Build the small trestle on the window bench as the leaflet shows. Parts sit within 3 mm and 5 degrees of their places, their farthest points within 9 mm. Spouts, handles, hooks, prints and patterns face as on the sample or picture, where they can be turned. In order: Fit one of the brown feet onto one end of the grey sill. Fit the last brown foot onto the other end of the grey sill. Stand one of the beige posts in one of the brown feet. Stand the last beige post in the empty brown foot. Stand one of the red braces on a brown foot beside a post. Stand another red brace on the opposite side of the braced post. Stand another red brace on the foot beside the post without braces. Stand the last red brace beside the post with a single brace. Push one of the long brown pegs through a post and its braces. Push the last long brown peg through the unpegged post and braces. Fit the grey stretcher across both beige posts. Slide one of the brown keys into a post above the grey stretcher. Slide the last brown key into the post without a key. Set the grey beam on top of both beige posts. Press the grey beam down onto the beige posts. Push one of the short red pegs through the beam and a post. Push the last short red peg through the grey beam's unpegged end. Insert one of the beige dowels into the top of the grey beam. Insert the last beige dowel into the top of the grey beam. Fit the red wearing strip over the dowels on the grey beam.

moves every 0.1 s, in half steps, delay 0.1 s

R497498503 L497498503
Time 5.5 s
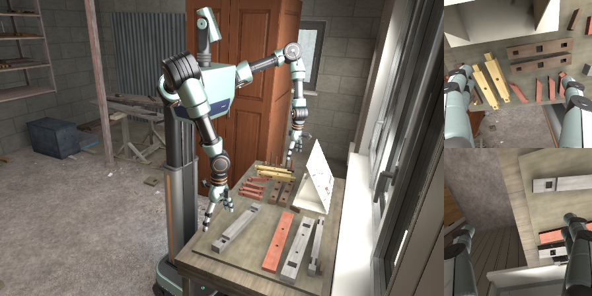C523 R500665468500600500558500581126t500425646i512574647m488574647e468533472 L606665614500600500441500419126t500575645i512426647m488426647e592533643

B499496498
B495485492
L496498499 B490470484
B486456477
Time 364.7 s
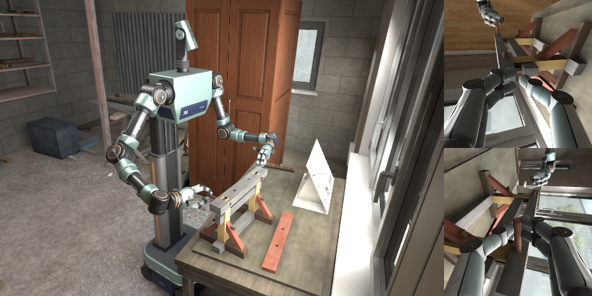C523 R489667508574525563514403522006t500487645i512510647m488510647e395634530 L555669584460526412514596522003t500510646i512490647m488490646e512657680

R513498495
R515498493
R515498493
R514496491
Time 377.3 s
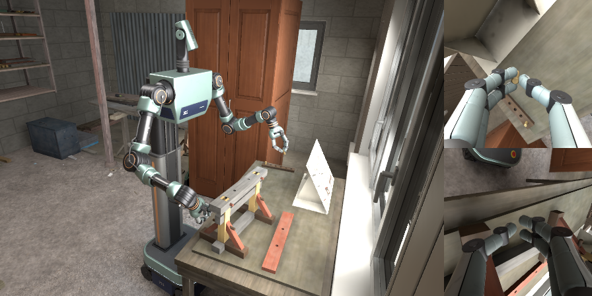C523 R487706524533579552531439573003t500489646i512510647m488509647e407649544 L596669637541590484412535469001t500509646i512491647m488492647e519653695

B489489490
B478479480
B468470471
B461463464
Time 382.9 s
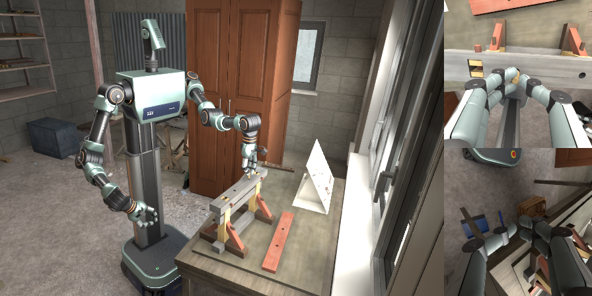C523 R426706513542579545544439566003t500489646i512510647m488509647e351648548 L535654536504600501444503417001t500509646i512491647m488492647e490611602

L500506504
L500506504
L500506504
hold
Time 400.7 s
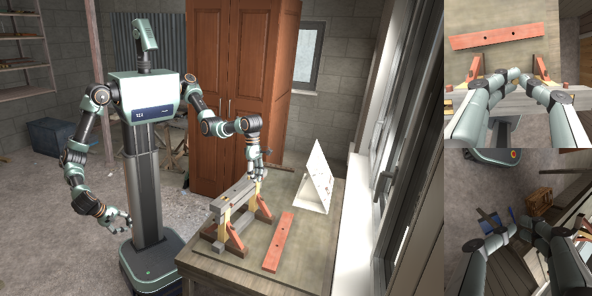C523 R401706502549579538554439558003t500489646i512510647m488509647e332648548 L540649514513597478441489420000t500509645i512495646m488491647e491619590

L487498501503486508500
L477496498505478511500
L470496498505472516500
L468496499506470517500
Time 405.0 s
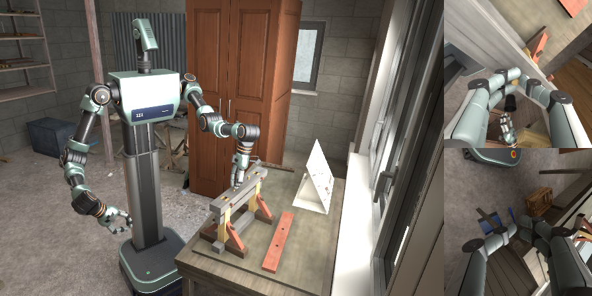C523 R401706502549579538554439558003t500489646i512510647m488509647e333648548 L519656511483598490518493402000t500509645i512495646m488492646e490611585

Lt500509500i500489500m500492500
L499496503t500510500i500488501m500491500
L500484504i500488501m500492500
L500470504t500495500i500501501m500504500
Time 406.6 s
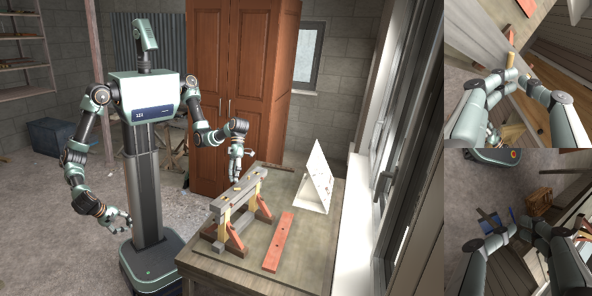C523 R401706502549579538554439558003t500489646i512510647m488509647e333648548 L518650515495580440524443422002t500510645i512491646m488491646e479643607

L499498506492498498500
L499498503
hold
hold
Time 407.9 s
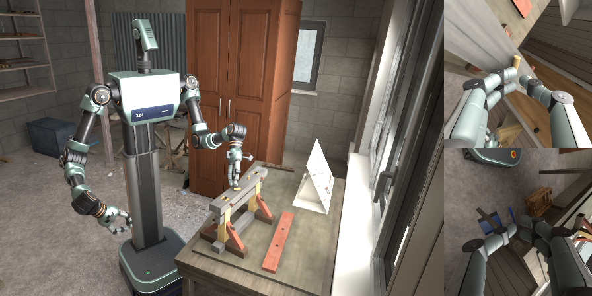C523 R401706502549579538554439558003t500489646i512510647m488509647e333648548 L518656515496577436525438425003t500510645i512490646m488490646e478646611

L498514504
L499514503
L500514504
L500518504
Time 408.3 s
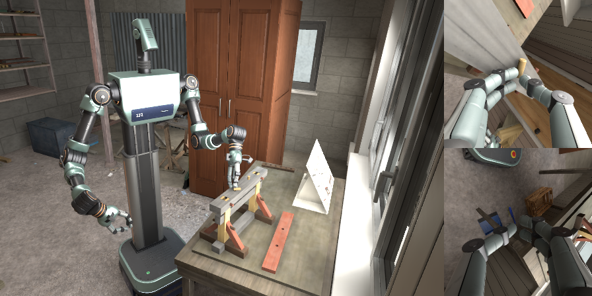C523 R401706503549579538554439558003t500489646i512510647m488509647e333648548 L517658516496576436524438425002t500510645i512493645m488490646e477647612

L501518502i500495502
Li500492503
Li500490504
Li500489504m500499501
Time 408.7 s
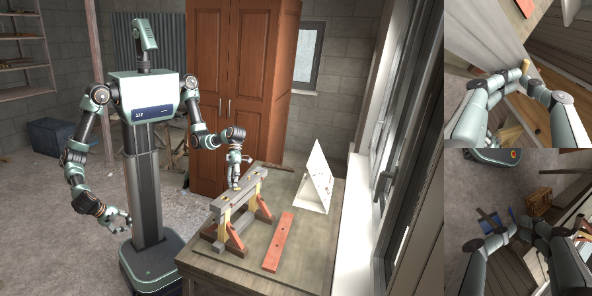C523 R401706503549579538554439558003t500489646i512510647m488509647e333649548 L517659516497576436524438425000t500510645i512497644m488491646e477647612

Li500487505
L501510502t500501500i500486505
L499506503i500485505m500498501
L500504504i500485504m500499500
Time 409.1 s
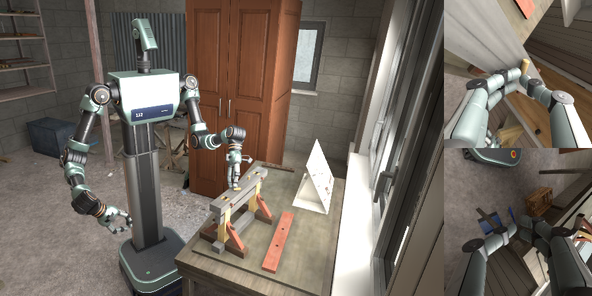C523 R401706503549579538554439558003t500489646i512510647m488509647e333649548 L517659516497577436524438425001t500511646i512495645m488491647e477647612

L499500506i500485504
L500496507500500500500i500485504
L500494507i500486504
L499490506i500487504
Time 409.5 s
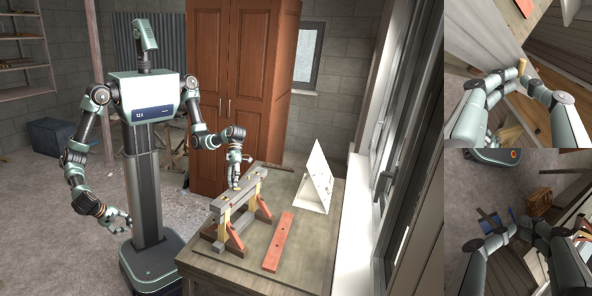C523 R401706502549579538554439558003t500489646i512510647m488509647e333649548 L517658516497577436524438425005t500511646i512490647m488490647e477647612

L499486506t500504500i500484503m500496500
L499480503t500510500i500480501m500490500
L499474503i500483499
L499466503i500489498
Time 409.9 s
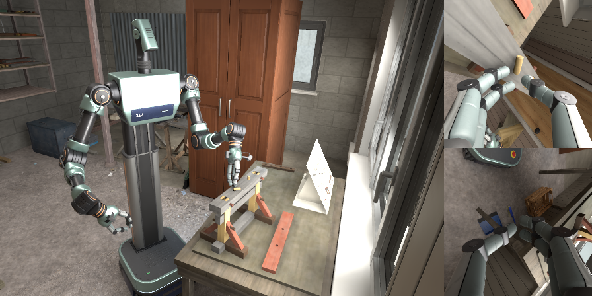C523 R401706502549579538554439558003t500489646i512510647m488509647e333649548 L517655517497577436524439425022t500517646i512473649m488484647e477646611

L499464503i500505498m500497500
L499476503i500511499
Li500511499
L501496502i500507499
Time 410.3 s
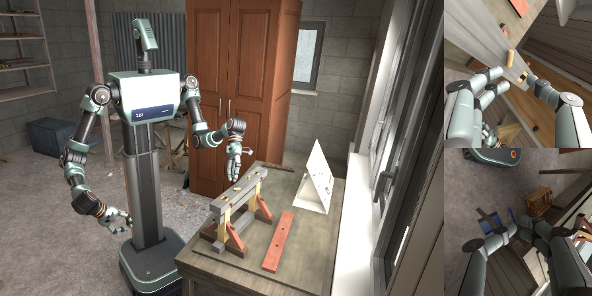C523 R401706502549579538554439558003t500489646i512510647m488509647e333648548 L517649517497577436524438425027t500521646i512475647m488480647e478645609

hold
L500496504
L495484515499502498500
L491468522500504496500
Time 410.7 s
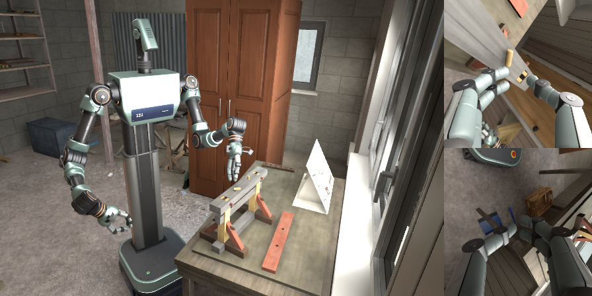C523 R401706502549579538554439558003t500489646i512510647m488509647e333648548 L517648517496577436524438425025t500521646i512479646m488480647e479645610

L488462526
L489466524501502497500
L493480516501502497500
hold
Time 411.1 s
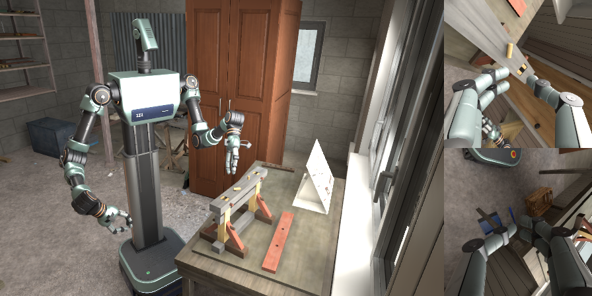C523 R401706503549579538554439558003t500489646i512510647m488509647e333648548 L515642522497577436521438425025t500521646i512479646m488480647e478645610

hold
hold
hold
hold
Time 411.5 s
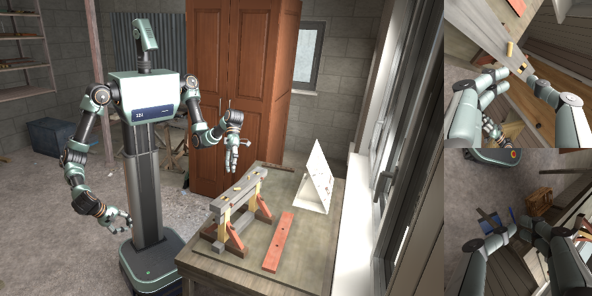C523 R401706502549579538554439558003t500489646i512510647m488509647e333648548 L515641522497577436520438424025t500521646i512479646m488480647e478645609

Lt500503501i500498501m500497501
Lt500516504i500485504m500484504
Lt500535505i500466504m500467504
Lt500542501i500459501m500455500
Lt500535496i500462496m500465496
Lt500522495m500477495
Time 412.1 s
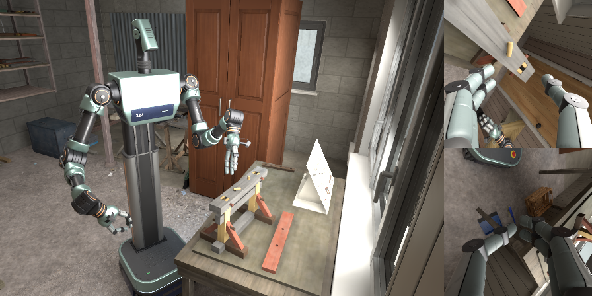C523 R401706502549579538554439558003t500489646i512510647m488509647e333648548 L515641522497577436520438424100t500559650i512443651m488442651e478645609

Lt500512496
Lt500506498
hold
L501498502502502499500t500492500i500508500m500508500
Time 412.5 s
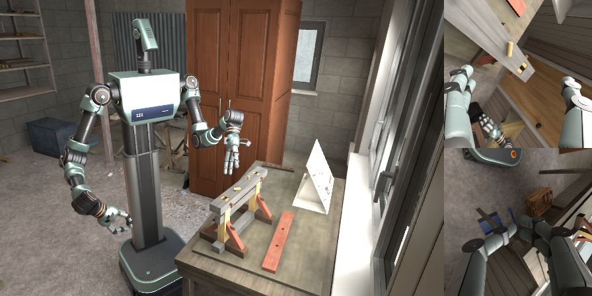C523 R401706502549579538554439558003t500489646i512510647m488509647e333648548 L515641522497577436520438424126t500575646i512427647m488427647e478645609

L503500498508506497500t500487500i500512500m500512500
L506502494514512496500t500488500i500511500m500511500
L509506492519516493500t500491499i500510499m500510499
L511506488524520492500t500493499i500510499m500510499
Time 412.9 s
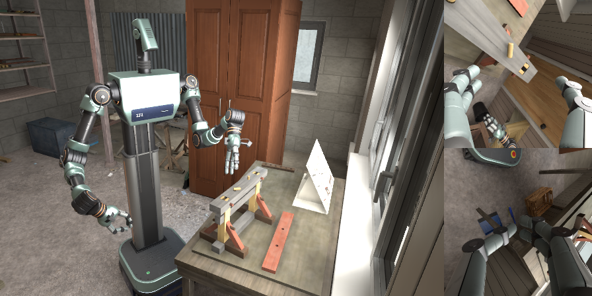C523 R401706502549579538554439558003t500489646i512510647m488509647e333648548 L516642521495581442514443419107t500563646i512439647m488439647e481641605

L511506488525522491500t500494500i500511500m500511500
L511506488525522491500t500494500i500512500m500512500
L511508488527520490500t500493500i500512495m500512495
L511506488527520490500t500492500i500512491m500512491
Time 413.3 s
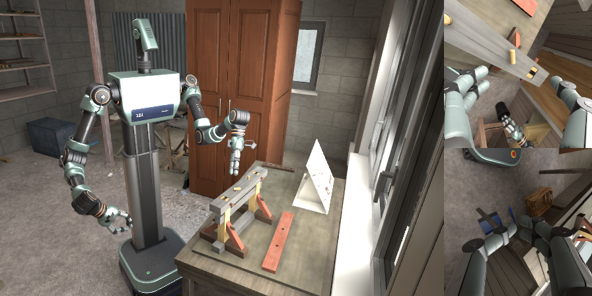C523 R401706502549579538554439558003t500489646i512510647m488509647e333648548 L518644518493591460497459409085t500555646i512453647m488453646e484631596

L510506486527522490500t500492500i500513485m500513485
L510508486525522491500t500491496i500511488m500511488
L510508489525520491500t500491493i500511493m500511493
L510508489524520490500t500491490i500510498m500510498
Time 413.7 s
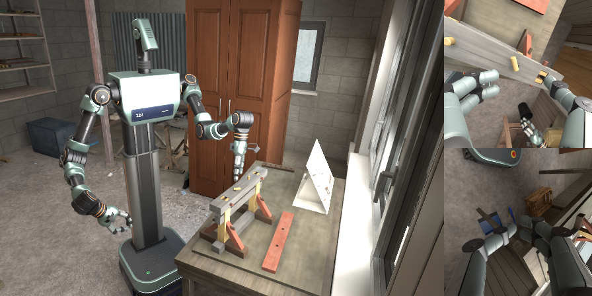C523 R401706502549579538554439558003t500489646i512510647m488509647e333648548 L521647515494598480480479404057t500544643i512470632m488470631e486620588

L510506489522520491500t500488488i500505500m500505500
L509504492519516493500t500489491i500505500m500505500
L506502494515512493500t500492495i500504500m500504500
L503502498510508496500t500494498
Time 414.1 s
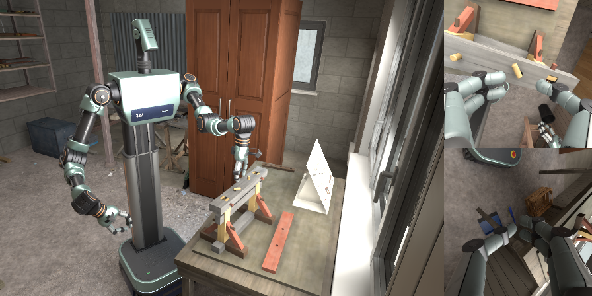C523 R401706502549579538554439558003t500489646i512510647m488509647e333648548 L523648512499600497467497406035t500530631i512477631m488477631e487608582

Lt500495500
Lt500496500
Lt500495499i500502499m500502499
Lt500497500i500500499m500501500
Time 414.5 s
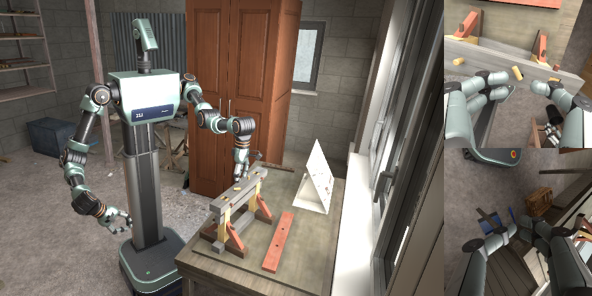C523 R401706502549579538554439558003t500489646i512510647m488509647e332648548 L523649512500600500464500407027t500524630i512480631m488480631e487606582

L501510506t500498499i500502499m500502499
L500530507t500499500i500499500m500499500
L500540507501500497500i500499501
L501536506
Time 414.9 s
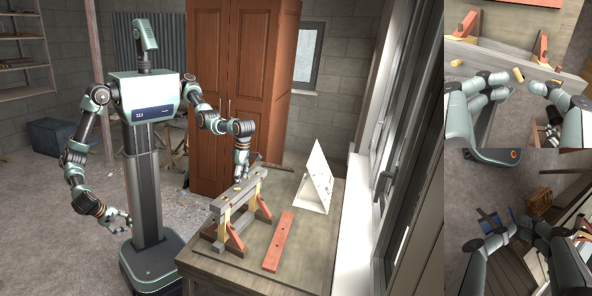C523 R401706502549579538554439558003t500489646i512510647m488509647e332648548 L523653512500600500464500407023t500521629i512481630m488481630e487609582

L500528504500498500500
L500520504
L499518506
L499518506
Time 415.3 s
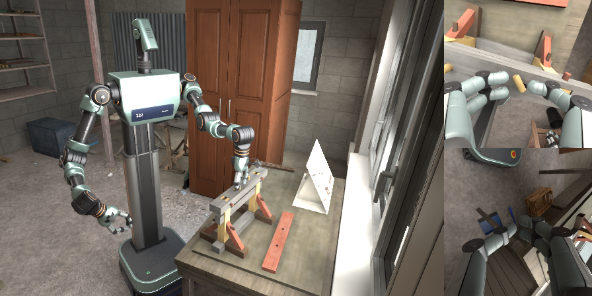C523 R401706502549579538554439558003t500489646i512510647m488509647e332648548 L524659512500600500465500406024t500521629i512480631m488480630e487610583

L500516504t500495500i500505500m500505500
L500516504
L499510503i500505500
Lt500497500i500505500m500505500
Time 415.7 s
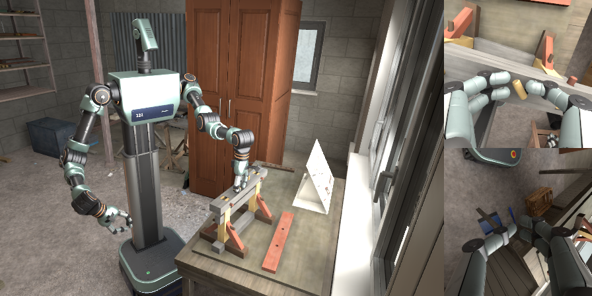C523 R401706502549579538554439558003t500489646i512510647m488509647e333648548 L524663513500600500465500406016t500517629i512484631m488484630e487611583

Li500505500m500505500
L499500506t500497500i500505500
Lt500496500i500505500m500505500
Lt500496500i500505500m500505500
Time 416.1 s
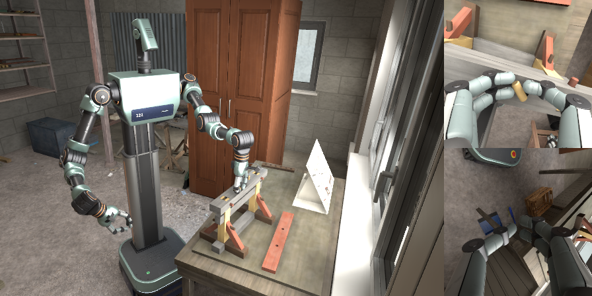C523 R401706502549579538554439558003t500489646i512510647m488509647e333648548 L524663513500600500465500406008t500514629i512489630m488489630e486611583

Lt500499500i500505500m500505500
Li500500499m500501500
Lt500498498i500500499m500501499
L499496503t500497498i500500499m500502498
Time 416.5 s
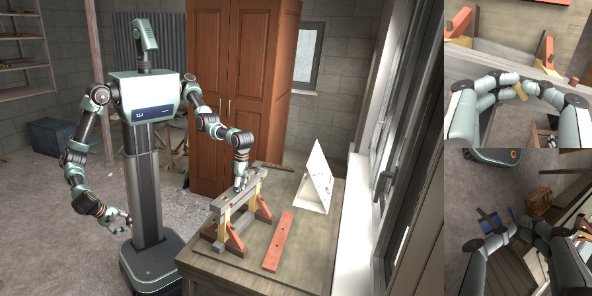C523 R401706502549579538554439558003t500489646i512510647m488509647e333648548 L524663513500600500465500406004t500513630i512493630m488491631e486611583

L499488503t500496498i500502499
L500480504t500497499m500503499
L500478504
L500478504i500501500
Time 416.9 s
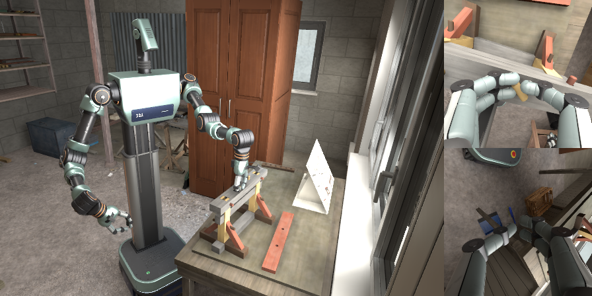C523 R401706502549579538554439558003t500489646i512510647m488509647e333648548 L524661513500600500465500406003t500512629i512494629m488490631e486611583

L499478503m500504498
L499480503498504501500
L499480506496506500500
L499484506492512503500
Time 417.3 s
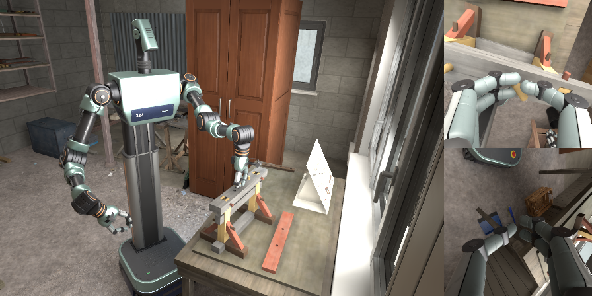C523 R401706502549579538554439558003t500489646i512510647m488509647e333648548 L524657512500600499463499407002t500512629i512495629m488490631e486611583

L499490506488520503500
L499494506482524504500
L499496506479528504500
L499496506476530503500
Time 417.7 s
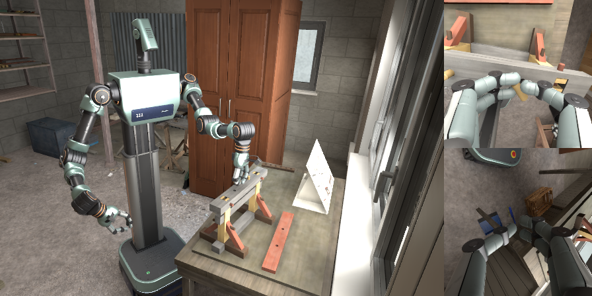C523 R401706502549579538554439558003t500489646i512510647m488509647e332648548 L523655512497599489450489414002t500512629i512495629m488490631e486618587

L499496506475530502500
L498496504474530500500
L498496504473528498500
L498496504473528498500
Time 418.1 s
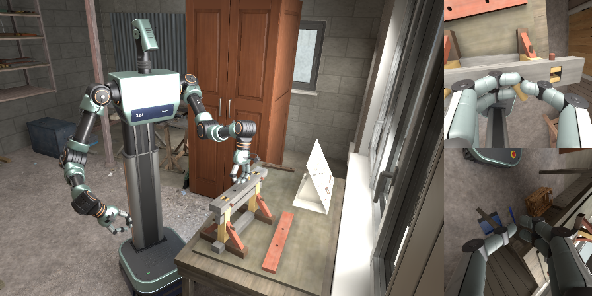C523 R401706502549579538554439558003t500489646i512510647m488509647e333648548 L523655512492596472433474431002t500512629i512495629m488490631e486626593

L498496504472528496500
L500496504472526494500
L498496504472524494500
L498496504471524492500
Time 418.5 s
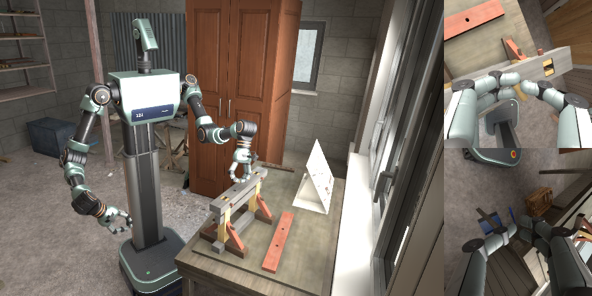C523 R401706502549579538554439558003t500489646i512510647m488509647e333648548 L522654512488588455419465453002t500512629i512495629m488490631e487634600

L498496504470522490500
L498496504469522489500m500505497
L496496505469522489500
L496498505470520486500
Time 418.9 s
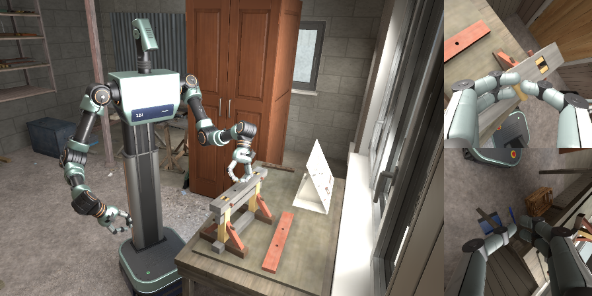C523 R401706502549579538554439558003t500489646i512510647m488509647e333648548 L521653512485578439410464475002t500512629i512495629m488491631e487640608

L498498504469518484500
L497496502468516482500
L497496502469514481500
L495498503468512480500
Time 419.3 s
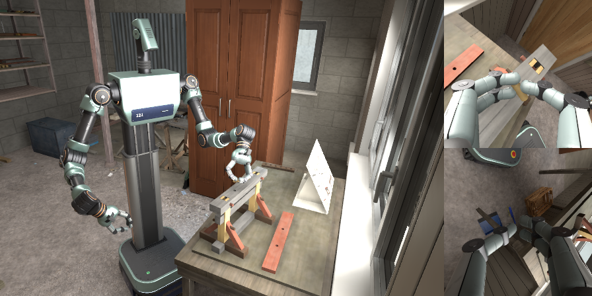C523 R401706502549579538554439558003t500489646i512510647m488509647e333648548 L521652512485564424404472495002t500512629i512495629m488491630e485646616

L495498503468510480500
L497496502469508477500
L497496502471506476500
L497498502471504476500
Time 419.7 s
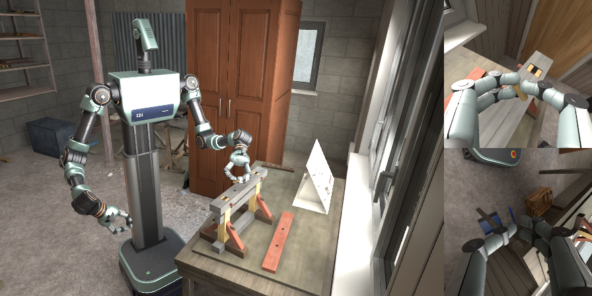C523 R401706503549579538554439558003t500489646i512510647m488509647e333648548 L520652511488548413401489507002t500512629i512495629m488491630e481651624

L495496503470502474500
L495496503471498473500
L494498501471496473500
L496496500473494472500
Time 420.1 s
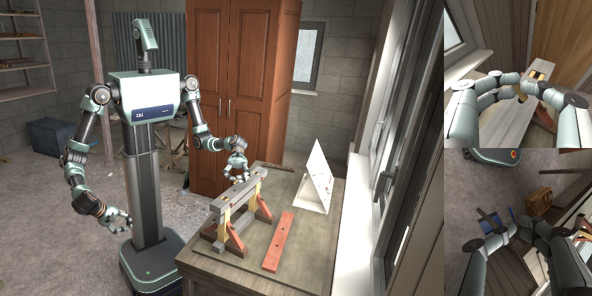C523 R401706502549579538554439558003t500489646i512510647m488509647e333648548 L519651511496530405401510508002t500512629i512495629m488491630e475655630

L496496500476492470500
L494496501476490470500
L494496501479488471500
L494498501483486473500
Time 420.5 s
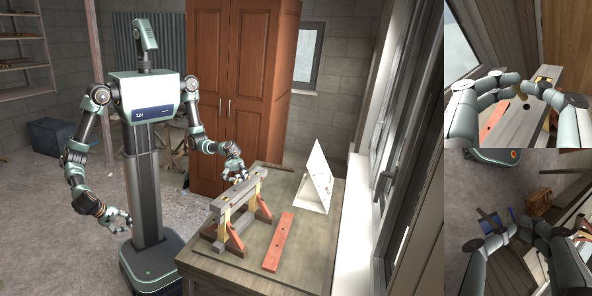C523 R401706502549579538554439558003t500489646i512510647m488509647e333649548 L518650511506512401405532498002t500512629i512495629m488491630e467657632

L493498500484484475500
L496506500488488481500
L498518501493492488500
L499522503
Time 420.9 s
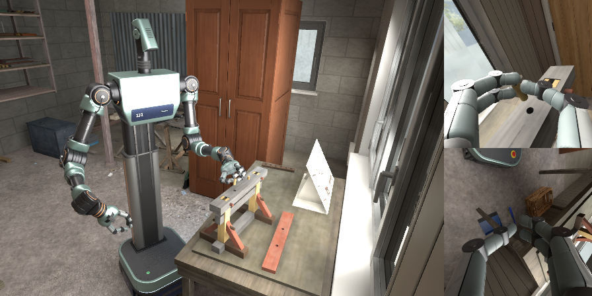C523 R401706502549579538554439558003t500489646i512510647m488509647e333649548 L518651510517500401412546485002t500512629i512495629m488491630e461658632

hold
hold
hold
hold
hold
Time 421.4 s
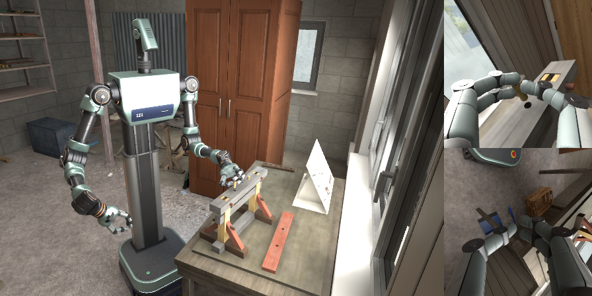C523 R401706502549579538554439558003t500489646i512510647m488509647e333649548 L517653510517499402413547484002t500512629i512495629m488491630e460658632

L500498500
hold
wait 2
L502504503
L502512503
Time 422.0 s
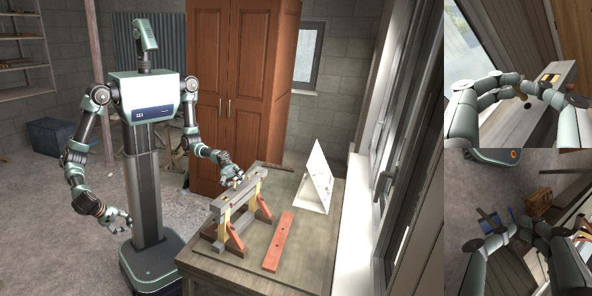C523 R401706502549579538554439558003t500489646i512510647m488509647e333649548 L518654510517499402413547484002t500512629i512495629m488491630e461658632

L502510503
hold
hold
hold
L501502502
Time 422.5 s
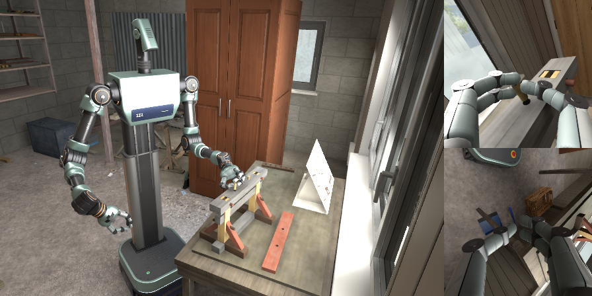C523 R401706502549579538554439558003t500489646i512510647m488509647e333649548 L518655510517499402413547484002t500512629i512495629m488491630e461658632

L501506502
L501506502
L499506503
L499506503
